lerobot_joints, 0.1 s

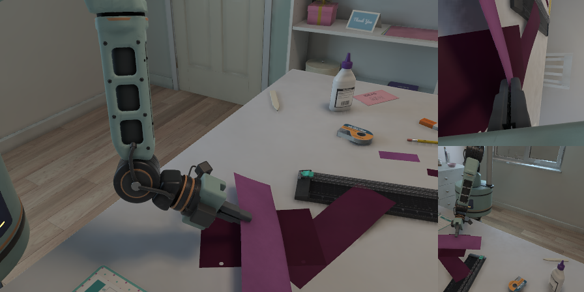R joints -34 64 -16 118 -3 -61 107, 610 202 35, 81 30 -50, 47 17 87, 1. Torso joints 159. Camera 728 -284 511, -30 79 -53, 94 34 -3
{"j1.pos": -33.7, "j2.pos": 63.7, "j3.pos": -16.3, "j4.pos": 118.4, "j5.pos": -2.6, "j6.pos": -60.8, "j7.pos": 106.9, "grip.pos": 2, "t1.pos": 158.6}

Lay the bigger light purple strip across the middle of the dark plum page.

{"j1.pos": -33.6, "j2.pos": 66.1, "j3.pos": -15.9, "j4.pos": 117.8, "j5.pos": -2.0, "j6.pos": -62.5, "j7.pos": 106.7, "grip.pos": 1, "t1.pos": 158.0}
